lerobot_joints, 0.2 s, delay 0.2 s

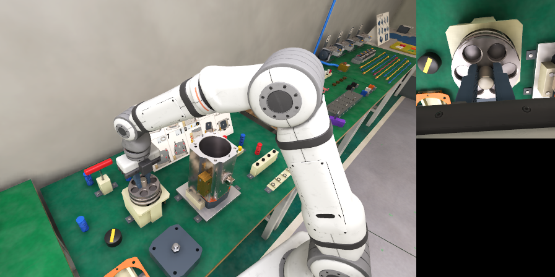R joints -32 27 100 0 53 21, 515 281 883, -1 0 -100, 18 -98 0, 19. Torso joints 392. Base. Camera 59 390 1451, 61 -46 -65, -54 -84 8
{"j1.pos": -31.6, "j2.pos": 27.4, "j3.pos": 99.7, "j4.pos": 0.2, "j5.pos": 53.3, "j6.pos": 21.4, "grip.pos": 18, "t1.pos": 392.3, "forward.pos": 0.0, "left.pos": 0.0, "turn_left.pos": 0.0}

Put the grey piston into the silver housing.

{"j1.pos": -31.7, "j2.pos": 22.8, "j3.pos": 94.4, "j4.pos": 0.0, "j5.pos": 63.1, "j6.pos": 21.5, "grip.pos": 0, "t1.pos": 392.9, "forward.pos": 0.0, "left.pos": 0.0, "turn_left.pos": 0.0}
